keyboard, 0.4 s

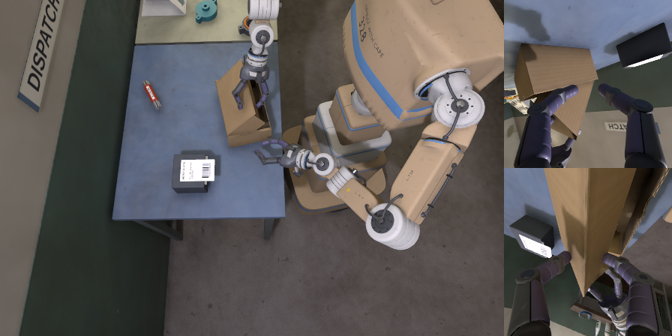R -32 939 541, -16 86 -47, 93 30 22, 43, tips 0 -32 146, 0 28 146. L 7 997 412, -80 43 42, -55 -24 -80, 28, tips 0 22 146, 0 -22 146. Base. Camera 1101, -2 95 32, 100 3 0

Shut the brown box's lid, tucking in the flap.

R> d13 f23 w2 k2 j8 index 0 1 1 L> a28 f7 s18 k12 e7 j8
